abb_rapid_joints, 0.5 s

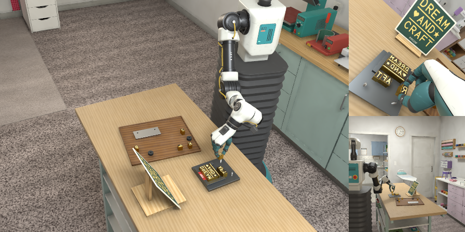R joints 28 5 79 -31 -93 67, 527 -366 86, 1 0 -100, 28 -96 0, 8, tips 16 30 124, 15 60 125, 7 45 63, -10 42 56, -22 41 51. Torso joints 433. Base. Camera 1617 -889 1204, -76 21 -61, 24 97 4
MoveAbsJ [28.3,4.8,78.6,-30.8,-92.9,66.6], vmax, fine, tool0;
g_MoveTo 7.7;
Set_thumb [16.1,29.7,124.1];
Set_index [15.5,60.3,125.4];
Set_middle [6.6,44.6,62.9];
Set_ring [-9.8,42.5,56.0];
Set_little [-21.9,41.4,51.0];
Set_torso [433.5];
Set_base [0.0,0.0,0.0];

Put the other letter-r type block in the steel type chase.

MoveAbsJ [29.4,5.0,75.8,-31.5,-92.9,69.2], vmax, fine, tool0;
g_MoveTo 0.0;
Set_thumb [19.6,57.1,113.9];
Set_index [20.9,33.2,112.8];
Set_middle [6.6,44.1,63.2];
Set_ring [-9.9,42.7,55.7];
Set_little [-21.4,41.3,51.4];
